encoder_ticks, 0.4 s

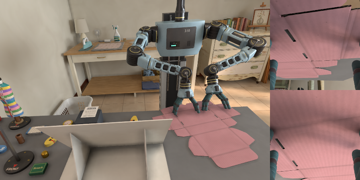R joints 75 24 -100 96 55 -71 -12, 491 -40 780, 32 1 -95, -5 100 0, 112, tips 18 -65 131, 19 68 130, -19 66 131, -19 -66 131. L joints 71 44 -104 117 29 -71 3, 479 134 784, 56 2 -83, -4 100 0, 112, tips 18 69 130, 19 -67 130, -19 -66 131, -19 66 131. Torso joints 657. Base. Camera 1236 -294 1332, -88 -3 -47, 0 100 -6
2898,2318,910,3143,2674,1238,1917,112,18,-65,131,19,68,130,-19,66,131,-19,-66,131,2855,2544,865,3375,2373,1241,2080,112,18,69,130,19,-67,130,-19,-66,131,-19,66,131,657,0,0,2048

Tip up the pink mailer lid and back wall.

2893,2334,905,3167,2668,1227,1957,102,20,-65,131,19,62,133,-19,66,131,-19,-66,131,2854,2535,857,3371,2365,1252,2064,105,21,64,132,19,-62,132,-19,-66,131,-19,66,131,657,0,0,2048
